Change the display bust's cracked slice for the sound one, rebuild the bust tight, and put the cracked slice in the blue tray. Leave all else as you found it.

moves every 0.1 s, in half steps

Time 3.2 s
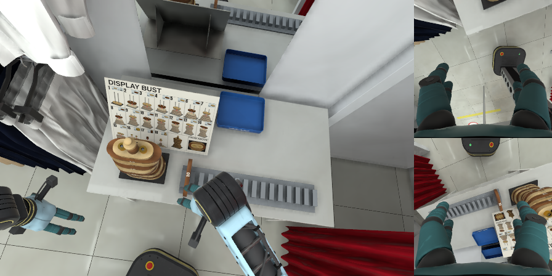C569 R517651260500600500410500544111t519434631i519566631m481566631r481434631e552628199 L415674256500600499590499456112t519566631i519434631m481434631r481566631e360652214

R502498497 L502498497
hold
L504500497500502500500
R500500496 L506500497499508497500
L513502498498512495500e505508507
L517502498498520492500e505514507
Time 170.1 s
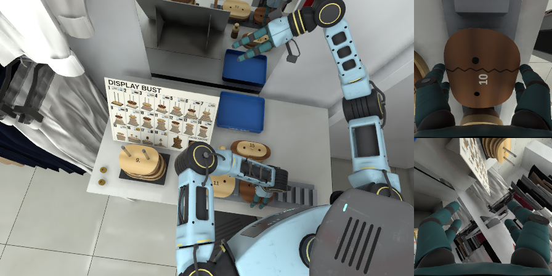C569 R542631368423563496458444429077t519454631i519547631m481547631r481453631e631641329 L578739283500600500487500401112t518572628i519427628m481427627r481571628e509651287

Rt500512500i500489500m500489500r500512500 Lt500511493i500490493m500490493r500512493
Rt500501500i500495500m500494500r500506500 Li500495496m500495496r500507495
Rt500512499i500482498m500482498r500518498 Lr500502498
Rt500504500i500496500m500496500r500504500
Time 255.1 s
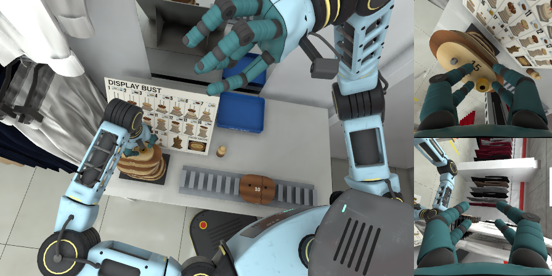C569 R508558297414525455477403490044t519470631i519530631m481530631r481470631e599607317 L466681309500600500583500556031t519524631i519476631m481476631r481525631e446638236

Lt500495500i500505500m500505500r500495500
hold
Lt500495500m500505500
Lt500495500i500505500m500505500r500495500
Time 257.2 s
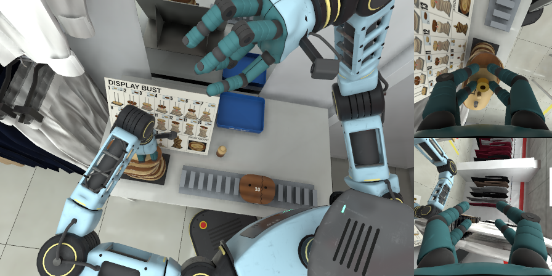C569 R508558297414525455477403490044t519470631i519530631m481530631r481470631e599607317 L473681305500600501501501400013t519515631i519486631m481482632r481518632e445639235

L495500476497650501500m500506499r500495499
L491500479498650499500m500507498r500494498
L487500482500652500500r500493498
L484500484500652500500m500507498r500492498
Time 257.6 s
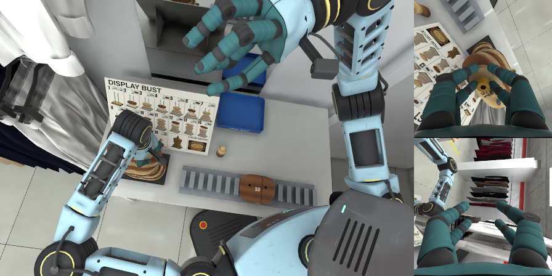C569 R508558297414525455477403489044t519470631i519530631m481530631r481470631e599607316 L472681302501600500426501432013t519515631i519485631m481483632r481518632e445639231

L481500489499652502500m500507498
L480500496499650502500m500508498r500491497e501500494
L479500500499650502500r500490497e500496496
L479500504499650502500m500508497e500496500
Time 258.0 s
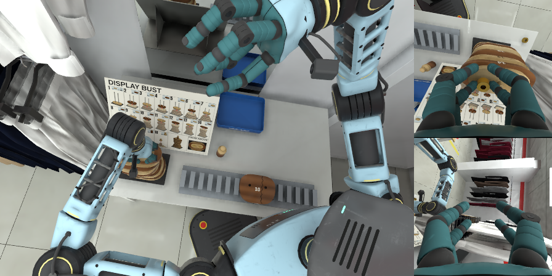C569 R508558297414525455477403489044t519470631i519530631m481530631r481470631e599607316 L468682301501600500400501509014t519515631i519485631m481483632r481518632e444640229

L481500510499652502500m500509497r500489496e501500507
L487500511499626502500e501502510
L493500508499582502500r500489496e501502507
Lm500510496r500488496e501500503
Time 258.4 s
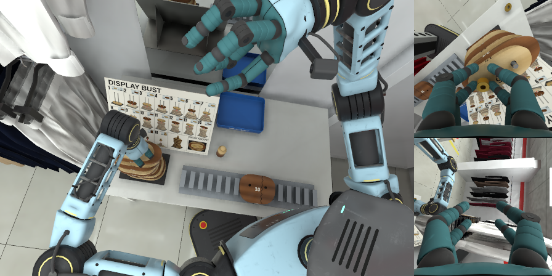C569 R508558297414525455477403489044t519470631i519530631m481530631r481470631e599607316 L465682302500600499431501573014t519515631i519485631m481483632r481518632e444640230

L502498501502514501500
Lm500511496r500488495
Lr500487495
Lm500512496
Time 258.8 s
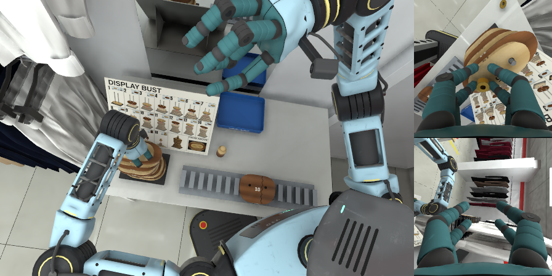C569 R508558297414525455477403489044t519470631i519530631m481530631r481470631e599607316 L465682302500600500436500577014t519515631i519485631m481483632r481517632e444639229

Lt500507500i500493500m500506497r500493496
Lt500509500i500491500m500502497r500497496
L504498497500496500500t500508500i500492500m500501497r500498496
L506498497500486500500m500500497r500499497
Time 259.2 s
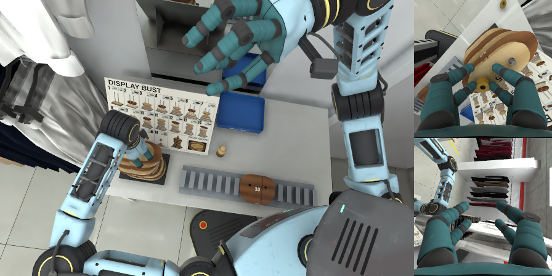C569 R508558297414525455477403490044t519470631i519530631m481530631r481470631e599607316 L465682302500600500435500576030t519523631i519477631m481481630r481518629e444639229

L507498495500468500500m500499498r500500498
L512498491500428500500m500498499r500501499
L517498489500388500500m500497501r500501500
L525498489500358500500m500496502r500502501
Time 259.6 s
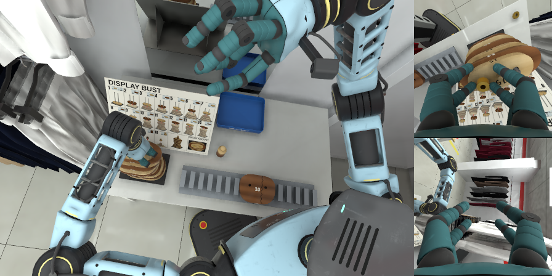C569 R508558297414525455477403490044t519470631i519530631m481530631r481470631e599607316 L467682301500600500410500543032t519524631i519476631m481479629r481520628e444640229

L527498492500344500500m500496502r500503502e502498505
L529498498500340500500r500504502e503492511
L528498504501340498500r500503502
L526500510501340498500
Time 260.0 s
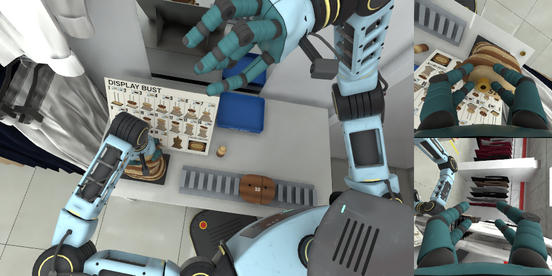C569 R508558297414525455477403490044t519470631i519530631m481530631r481470631e599607316 L471682301500600500409500458032t519524631i519476631m481476631r481524631e444639230

L522500514501338498500
L517500519501338498500
L513498521500338500500
L510498524500338500500e506498526
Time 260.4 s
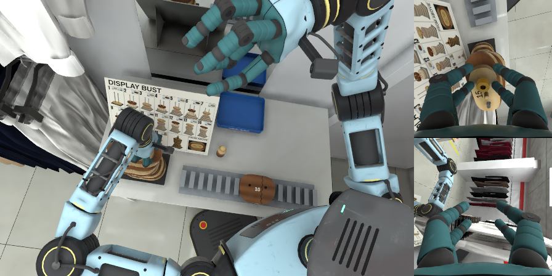C569 R508558297414525455477403490044t519470631i519530631m481530631r481470631e599607316 L473682304500600500476500403032t519524631i519476631m481476631r481524631e445639233

L504498525500338500500e505496524
L498498524502338501500e505490519
L493498521502340501500
L488498518502340501500
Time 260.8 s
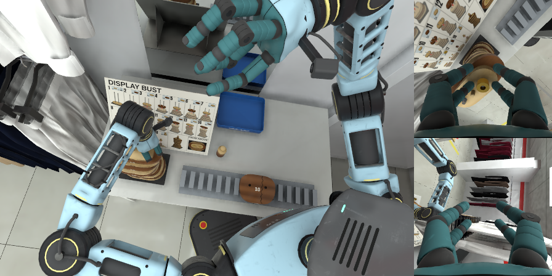C569 R508558297414525455477403490044t519470631i519530631m481530631r481470631e599607316 L472682308500600500561500421032t519524631i519476631m481476631r481524631e446638237

L482498513503338499500
L479498509502338501500
L477498503502338501500
L478498499502340501500e498498495
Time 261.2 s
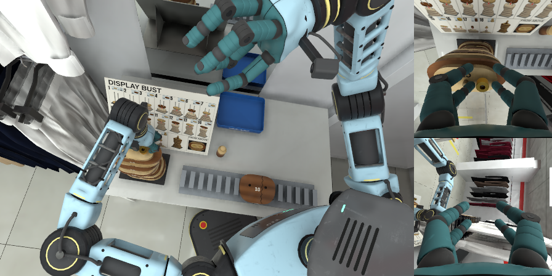C569 R508558297414525455477403490044t519470631i519530631m481530631r481470631e599607316 L469682310500600500600500499032t519524631i519476631m481477630r481524631e446639238

L478500495502348501500m500498501e497496489
L486500492500388500500e499492490
L494498494500436500500e499496497
hold
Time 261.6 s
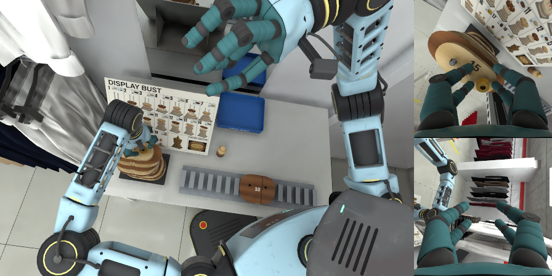C569 R508558297414526455477403489044t519470631i519530631m481530631r481470631e599607316 L466682309500600500584500555032t519524631i519476631m481476631r481524631e446638236

hold
hold
hold
Lt500495500i500505500m500505500r500495500
hold
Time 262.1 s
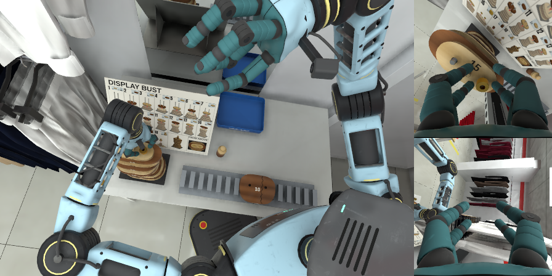C569 R508558297414525455477403490044t519470631i519530631m481530631r481470631e599607316 L466682309500600500583500556030t519523631i519477631m481476631r481523631e446638236

Lt500495500m500505500r500495500
Lt500495500i500505500m500505500r500495500
Lt500496500i500505500m500505500r500495500
Lt500496499i500506498m500507498r500493498
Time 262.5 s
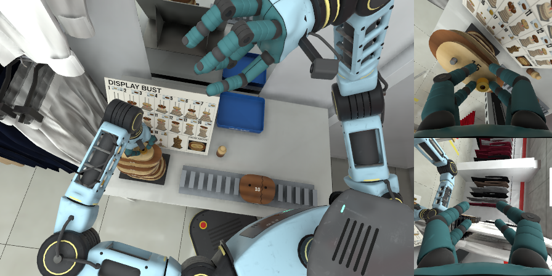C569 R508558297414525455477403489044t519470631i519530631m481530631r481470631e599607316 L466682309500600500583500556018t519517631i519483631m481481632r481518631e446638236

Lt500491496i500514494m500517493r500484493
Lt500486493i500522489m500526487r500475487
L506500501500526500500
L512500502500570500500t500494497i500510494
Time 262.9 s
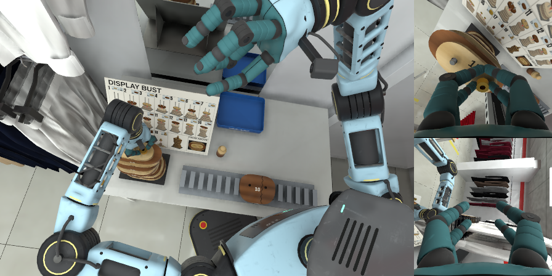C569 R508558297414525455477403490044t519470631i519530631m481530631r481470631e599607316 L466682309500600500584500554000t519508627i519496625m481482631r481516630e446638236

L520498504500612500500t500496498i500507496m500523489r500478489
L524498502500636500500r500478490
L526498498500646500500i500507497
L527498492500650500500e501500503
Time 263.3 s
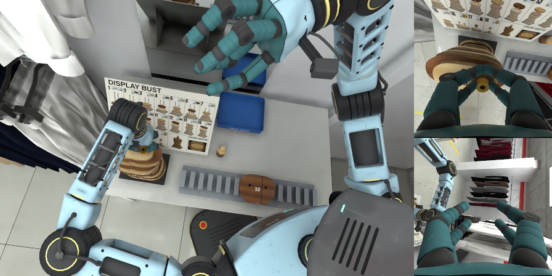C569 R508558297414525455477403490044t519470631i519530631m481530631r481470631e599607316 L469682310500600500600500490000t519508627i519496625m481483631r481517630e446639238

L525498489500650500500i500507496r500477489e500498500
L522498485500650500500e498498495
L520498481500650500500i500507496r500478489e498502492
L514498478500650500500r500478490e497502489
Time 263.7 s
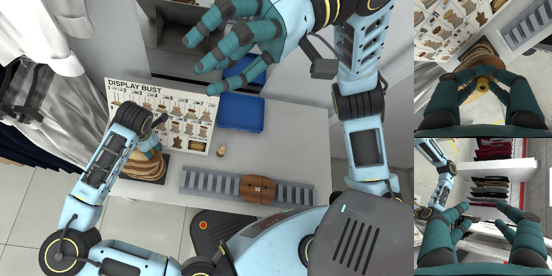C569 R508558297414525455477403490044t519470631i519530631m481530631r481470631e599607317 L472682308500600501559500420000t519508627i519496625m481483631r481517630e446639237

L511500476499650502500e498498487
L505498475499652502500
L500498475499652502500
L495498476497652501500i500507496
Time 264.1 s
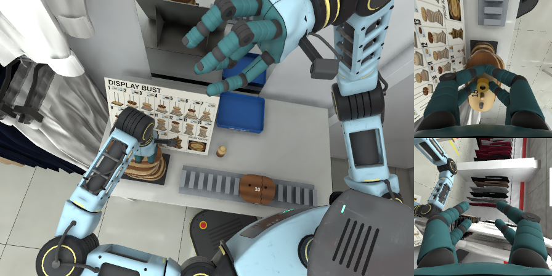C569 R508558297414525455477403490044t519470631i519530631m481530631r481470631e599607316 L473682304500600501480501402000t519508627i519496625m481483631r481517630e445639233

L491498479497650501500
L487498482497650501500
L484498484500650500500
L481498489500650500500e499500486
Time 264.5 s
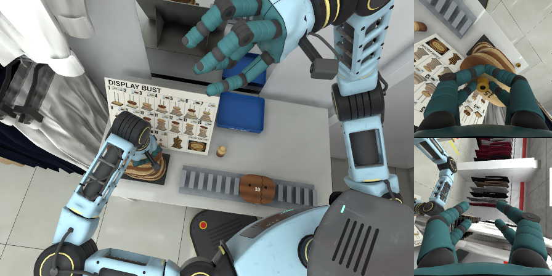C569 R508558297414525455477403489044t519470631i519530631m481530631r481470631e599607316 L471682301500600500414500449000t519508627i519496625m481483630r481517630e445640230

L481498494500652500500r500477489e499498490
L479498500499652502500e500494496
L479498504501652503500
L482498508501650503500
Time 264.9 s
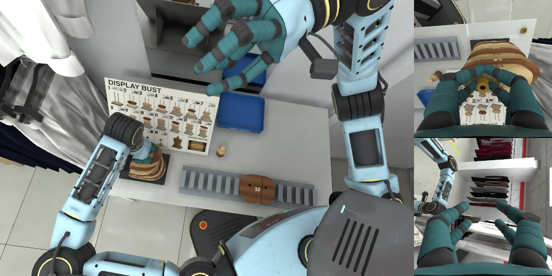C569 R508558297414525455477403490044t519470631i519530631m481530631r481470631e599607316 L467682301501600500405501530000t519508627i519496625m481483630r481517630e444639229

L488498509501626503500
L494498506499582502500
hold
hold
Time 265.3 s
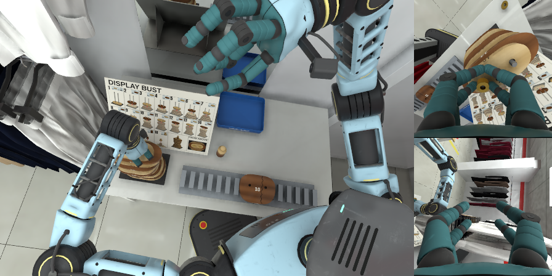C569 R508558297414525455477403490044t519470631i519530631m481530631r481470631e599607316 L465682302500600500435500576000t519508627i519496625m481483630r481517630e444640230

hold
hold
hold
L504498497500496500500t500501500i500501499m500516493r500484493
L505498496500486500500t500509503i500489504m500503499r500497499
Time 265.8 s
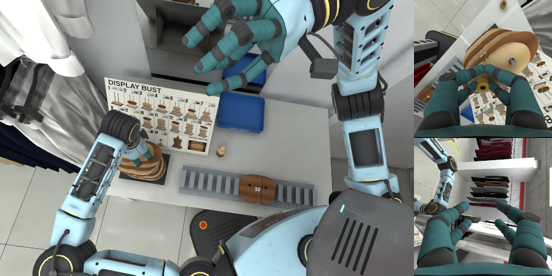C569 R508558297414525455477403490044t519470631i519530631m481530631r481470631e599607316 L465682302500600500435500576000t519509627i519496626m481483630r481517631e444640230

L507498495500468500500t500515504i500481506m500494501r500506501
L512498491502428501500t500514503i500481505m500492500r500507500
L517500489502388501500m500492501r500507501
L524498490501358498500m500496500r500504500e502496497
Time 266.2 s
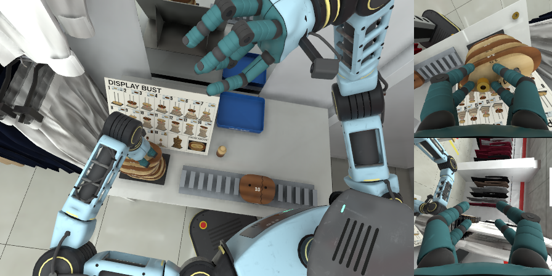C569 R508558297414525455477403490044t519470631i519530631m481530631r481470631e599607316 L467682301499600500410499543030t519524631i519477631m481476631r481524631e444640229

L526498494501344498500m500499500r500501500
L526498498501340498500
L526500503500338500500
L525500509501338498500
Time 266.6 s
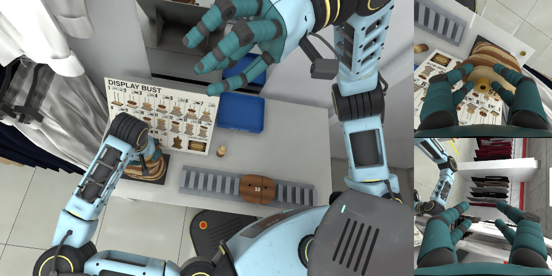C569 R508558297414526455477403489044t519470631i519530631m481530631r481470631e599607316 L470682301500600500409500458032t519524631i519476631m481475631r481524631e444640230

L524498515501338498500e506496526
L520498518501338498500e506492526
L515498522501340498500
L510498524501340498500
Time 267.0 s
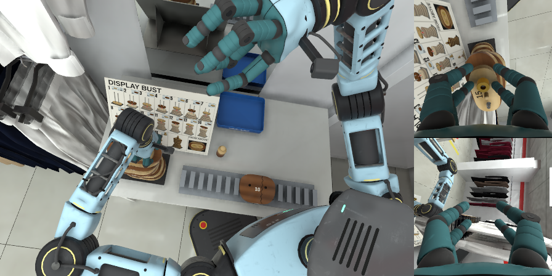C569 R508558297414525455477403490044t519470631i519530631m481530631r481470631e599607316 L473682304500600500476500403033t519524631i519476631m481475631r481524631e445639233

L503500523500340500500
L496498523500338500500
L493498521500338500500e505496516
L488498518502338501500e504494514
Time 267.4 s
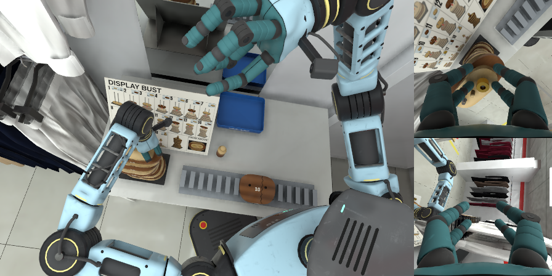C569 R508558297414525455477403490044t519470631i519530631m481530631r481470631e599607316 L472682308500600500561499421033t519524631i519476631m481475631r481524631e446639237

L483498514502338501500e502494508
L479498509502338501500e501498503
L476498505502340501500e500498500
L476498498502340501500
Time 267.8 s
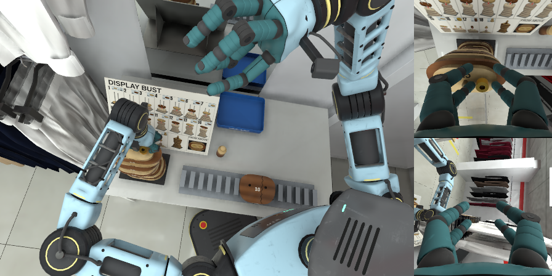C569 R508558297414525455477403490044t519470631i519530631m481530631r481470631e599607316 L469682310500600500600500499033t519524631i519476631m481478630r481524631e446638238

L476500494502348501500
L484500491500388500500m500498501
L494498494500436500500
hold
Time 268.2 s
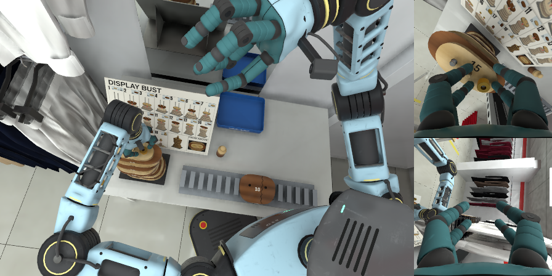C569 R508558297414526455477403489044t519470631i519530631m481530631r481470631e599607317 L466682309500600500584500555033t519524631i519476631m481475631r481524631e446639236

hold
hold
hold
Lt500491500i500505500m500506499r500495500
hold
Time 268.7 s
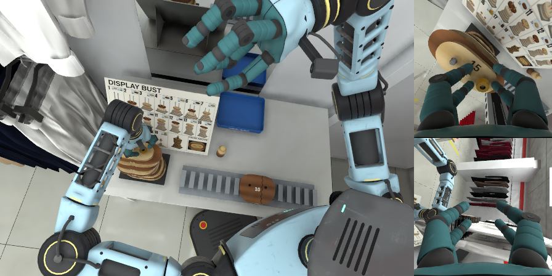C569 R508558297414525455477403490044t519470631i519530631m481530631r481470631e599607317 L466682309500600500583500556030t519523631i519476631m481476631r481523631e446639236

Lt500496500m500506500
Lt500497500i500505500m500505500r500495500
Li500505500m500504500r500495500
Li500502499m500503499r500497499
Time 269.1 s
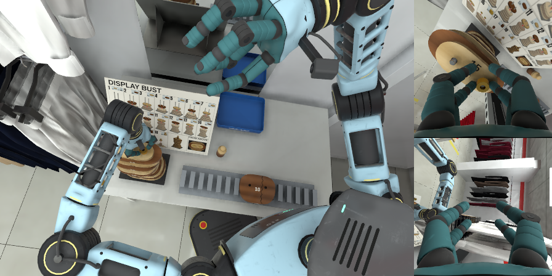C569 R508558297414525455477403489044t519470631i519530631m481530631r481470631e599607317 L466682309500600500583500556017t519516631i519483631m481481631r481519631e446639236

Lt500494497i500510496m500512495r500489495
Lt500488494i500518491m500522490r500479490
L506498501500524500500t500484492i500524488m500528486r500473486
L514498503500570500500t500489495i500517491
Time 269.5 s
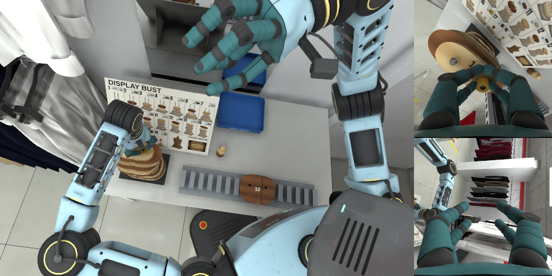C569 R508558297414525455477403490044t519470631i519530631m481530631r481470631e599607317 L466682309500600500584500554000t519507627i519495625m481483630r481517630e446639236

L520498504500612500500t500493497i500512494r500474487
L524498502500636500500i500511494e505494512
L526496498500646500500
L526496494500650500500
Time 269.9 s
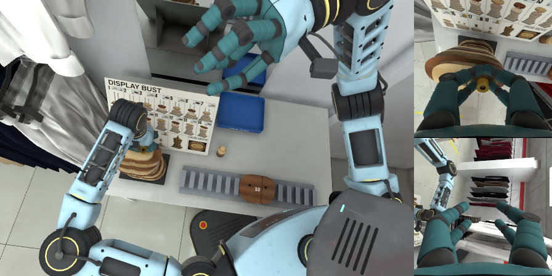C569 R508558297414526455477403490044t519470631i519530631m481530631r481470631e599607316 L469682310500600500600500490000t519507627i519496625m481483630r481517630e446638237

L525496489500650500500r500475488
L522498485500650500500i500510495m500526488
L520498481500650500500
L514496478500650500500m500525488e497500489
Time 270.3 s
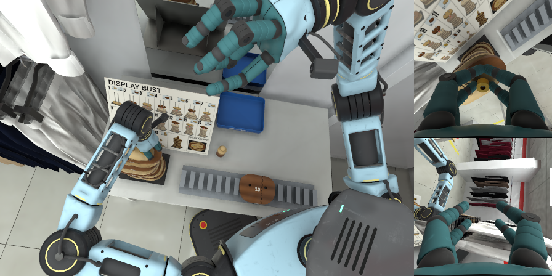C569 R508558297414526455477403489044t519470631i519530631m481530631r481470631e599607316 L472682308500600501559500420000t519507627i519496626m481483630r481517630e446639237

L511498476499652502500t500494497r500476488e496500486
L506498473499652502500i500509495m500524489r500476489e497496485
L500498475499650502500t500495498
L495498476499650502500r500477489
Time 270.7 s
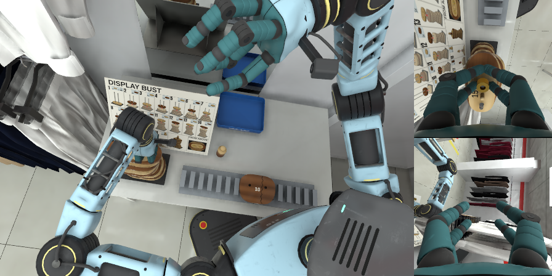C569 R508558297414525455477403490044t519470631i519530631m481530631r481470631e599607317 L473682304500600501480501402000t519507627i519496626m481483630r481517630e445639233

L491496479497650501500
L487496482497652501500i500508496m500523490r500477490
L484498484499652502500r500478490
L481498489500650500500t500495498m500522490e501500487
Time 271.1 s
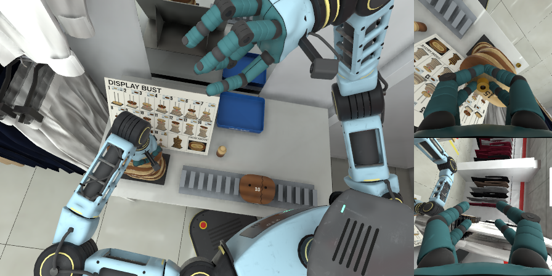C569 R508558297414525455477403490044t519470631i519530631m481530631r481470631e599607316 L471682301500600500414500450000t519507627i519496626m481483630r481517630e445640230

L481498494500650500500i500507496r500478490e500494488
L479498500499650502500t500496498i500507497r500479491
L479498504499652502500i500506497m500521491
L482498508501652503500m500520491r500480491
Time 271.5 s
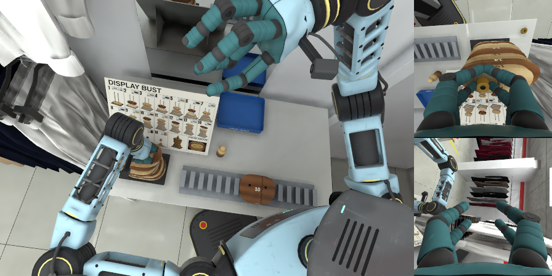C569 R508558297414525455477403489044t519470631i519530631m481530631r481470631e599607316 L467682301501600500405501530000t519507627i519495626m481483630r481517630e444639229

L485498510502626501500i500506497
L493498508502582501500
hold
Lm500521491
